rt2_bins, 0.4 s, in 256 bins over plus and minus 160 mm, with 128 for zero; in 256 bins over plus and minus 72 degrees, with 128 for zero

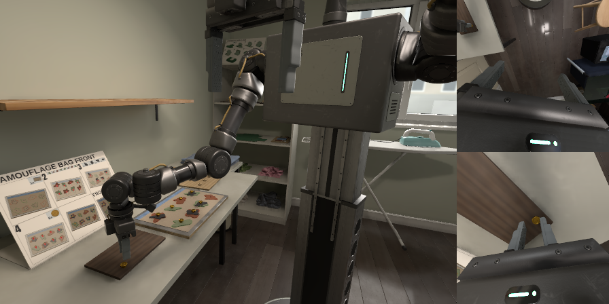R 556 -348 56, 0 0 -100, 17 98 0, 30. L 551 100 540, 0 0 -100, 0 100 0, 110. Base. Camera 803 311 524, -70 -67 -23, -70 72 2

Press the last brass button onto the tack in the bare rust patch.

0 132 131 127 128 128 128 186 128 128 128 128 128 128 0 128 128 128
